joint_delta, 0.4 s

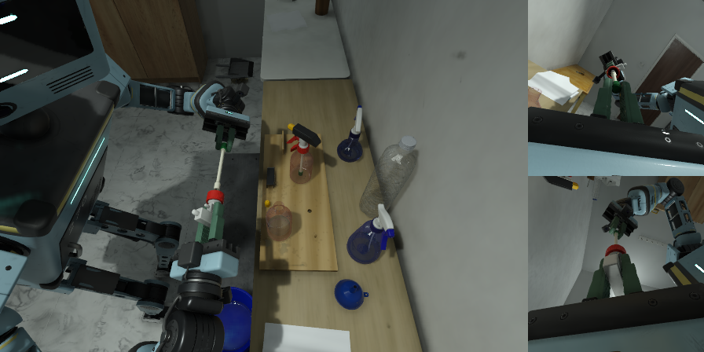R joints 66 41 -23 120 -59 54 104, 446 -86 267, 0 100 1, -87 1 -50, 17. L joints 58 41 -24 122 -49 41 -39, 446 85 264, 9 -97 23, -93 0 36, 13. Torso joints 322. Base. Camera 572 -330 720, -6 58 -81, 100 3 -5

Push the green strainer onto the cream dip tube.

R500500500500500500500484 L508494486502488489506487 B500500500
